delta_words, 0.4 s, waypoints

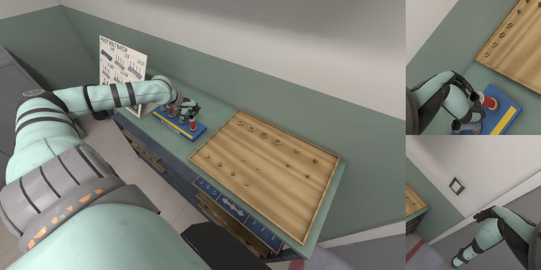R 506 75 -23, 0 100 0, 64 0 76, 81, tips 13 -10 103, 18 89 104, 3 90 105. L -76 488 494, -1 100 -2, -76 -2 -65, 13, tips 15 -21 90, 14 -57 91, 5 -37 62. Base. Head 40 47. Camera 583, -4 77 63, 100 6 0

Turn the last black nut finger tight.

R right 0 tipaway 0 L up 2 away 2 tipaway 1 ccw 37 open 1t500500500i500500500m500500500 B500500500
